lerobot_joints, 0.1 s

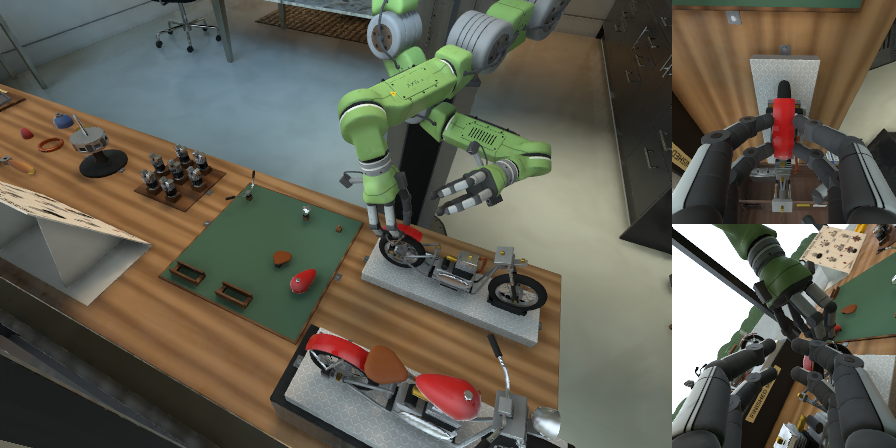R joints -47 6 20 66 41 139 -3, 495 -102 206, 49 -87 -7, -58 -26 -77, 16, tips 18 -16 147, 18 16 146, -18 15 146, -18 -16 147. L joints -51 58 10 19 19 -118 65, 510 -193 147, 17 35 -92, -90 43 0, 19, tips 19 16 146, 18 -18 146, -18 -18 146, -18 18 146. Torso joints 778. Base. Camera 989 -327 689, -66 1 -75, -1 100 2
{"right_j1.pos": -47.2, "right_j2.pos": 6.1, "right_j3.pos": 19.5, "right_j4.pos": 65.9, "right_j5.pos": 40.9, "right_j6.pos": 138.5, "right_j7.pos": -2.7, "right_grip.pos": 12, "right_thumb_x.pos": 18.1, "right_thumb_y.pos": -15.7, "right_thumb_z.pos": 146.8, "right_index_x.pos": 18.4, "right_index_y.pos": 15.9, "right_index_z.pos": 146.2, "right_middle_x.pos": -18.4, "right_middle_y.pos": 15.5, "right_middle_z.pos": 146.1, "right_ring_x.pos": -18.4, "right_ring_y.pos": -15.9, "right_ring_z.pos": 146.6, "left_j1.pos": -51.1, "left_j2.pos": 57.8, "left_j3.pos": 9.7, "left_j4.pos": 19.0, "left_j5.pos": 19.2, "left_j6.pos": -118.1, "left_j7.pos": 65.0, "left_grip.pos": 15, "left_thumb_x.pos": 18.6, "left_thumb_y.pos": 16.3, "left_thumb_z.pos": 146.1, "left_index_x.pos": 18.4, "left_index_y.pos": -18.5, "left_index_z.pos": 146.3, "left_middle_x.pos": -18.4, "left_middle_y.pos": -18.1, "left_middle_z.pos": 146.4, "left_ring_x.pos": -18.4, "left_ring_y.pos": 17.6, "left_ring_z.pos": 146.0, "t1.pos": 778.3, "forward.pos": 0.0, "left.pos": 0.0, "turn_left.pos": 0.0}

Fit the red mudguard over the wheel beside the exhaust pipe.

{"right_j1.pos": -47.2, "right_j2.pos": 6.1, "right_j3.pos": 19.5, "right_j4.pos": 65.9, "right_j5.pos": 40.9, "right_j6.pos": 138.5, "right_j7.pos": -2.7, "right_grip.pos": 12, "right_thumb_x.pos": 18.1, "right_thumb_y.pos": -15.7, "right_thumb_z.pos": 146.8, "right_index_x.pos": 18.4, "right_index_y.pos": 15.8, "right_index_z.pos": 146.3, "right_middle_x.pos": -18.4, "right_middle_y.pos": 15.6, "right_middle_z.pos": 146.1, "right_ring_x.pos": -18.4, "right_ring_y.pos": -15.9, "right_ring_z.pos": 146.9, "left_j1.pos": -51.2, "left_j2.pos": 54.9, "left_j3.pos": 12.2, "left_j4.pos": 20.3, "left_j5.pos": 18.7, "left_j6.pos": -118.9, "left_j7.pos": 65.5, "left_grip.pos": 3, "left_thumb_x.pos": 18.6, "left_thumb_y.pos": 0.3, "left_thumb_z.pos": 139.1, "left_index_x.pos": 18.4, "left_index_y.pos": 6.4, "left_index_z.pos": 135.3, "left_middle_x.pos": -18.4, "left_middle_y.pos": 6.6, "left_middle_z.pos": 135.3, "left_ring_x.pos": -18.4, "left_ring_y.pos": -5.4, "left_ring_z.pos": 135.9, "t1.pos": 778.3, "forward.pos": -0.1, "left.pos": 0.0, "turn_left.pos": 0.0}
